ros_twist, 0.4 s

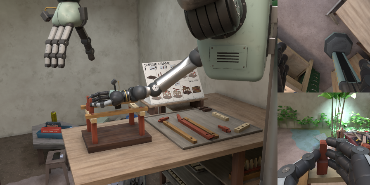R 687 -73 221, 73 68 -11, 69 -71 14, 6, tips 0 -14 145, 23 13 147, 0 10 147, -23 12 147. L 429 316 485, 0 0 -100, 0 -100 0, 126, tips 0 76 145, 23 -74 147, 0 -74 147, -23 -74 147. Base. Camera -62 863 559, 46 -86 -24, -89 -46 -3

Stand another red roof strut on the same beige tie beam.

right_twist: {linear: {x: 0.001, y: 0.000, z: -0.020}, angular: {x: 0.00, y: 0.00, z: 0.00}}
right_gripper: {position: 0.000}
right_thumb: {thumb_x: 0.000, thumb_y: 0.000, thumb_z: 0.000}
right_index: {index_x: 0.000, index_y: 0.000, index_z: 0.000}
right_middle: {middle_x: 0.000, middle_y: 0.000, middle_z: 0.000}
right_ring: {ring_x: 0.000, ring_y: 0.000, ring_z: 0.000}
left_twist: {linear: {x: 0.000, y: 0.000, z: 0.000}, angular: {x: 0.00, y: 0.00, z: 0.00}}
left_gripper: {position: 0.126}
left_thumb: {thumb_x: 0.000, thumb_y: 0.000, thumb_z: 0.000}
left_index: {index_x: 0.000, index_y: 0.000, index_z: 0.000}
left_middle: {middle_x: 0.000, middle_y: 0.000, middle_z: 0.000}
left_ring: {ring_x: 0.000, ring_y: 0.000, ring_z: 0.000}
cmd_vel: {linear: {x: 0.000, y: 0.000}, angular: {z: 0.000}}
